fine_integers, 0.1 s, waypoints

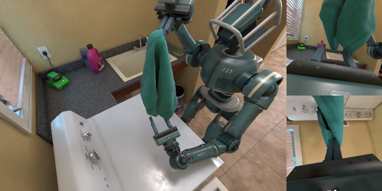R 521 20 1515, 76 35 -55, -42 91 0, 3. L 559 59 1157, -9 -92 37, -99 10 0, 55. Base. Camera 761 367 1686, -29 -64 -71, -87 48 -8
52069,2021,151511,-4621,21185,2458,347,55861,5916,115738,8653,-9584,12792,5502,0,0,0

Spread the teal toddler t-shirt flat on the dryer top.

52063,2014,151525,-4631,21212,2472,556,55418,3786,116974,8666,-9577,12777,5502,29,-29,0
